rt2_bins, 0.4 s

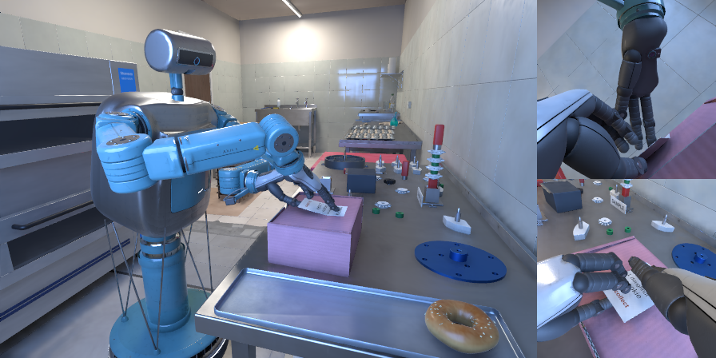R 579 -163 119, -42 26 -87, 81 54 -23, 29, tips 56 104 74, 27 143 97, 5 153 103. L 594 -119 123, 82 1 -57, -57 0 -82, 18, tips 16 -29 124, 21 -62 125, 4 -62 126. Base. Camera 796 -866 380, -36 90 -26, 93 37 -2

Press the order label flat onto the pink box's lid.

0 128 128 128 128 128 128 176 128 128 128 128 128 128 128 130 125 128 128 128 128 128 128 212 128 125 128 128 128 128 128 128 128 128 128 128
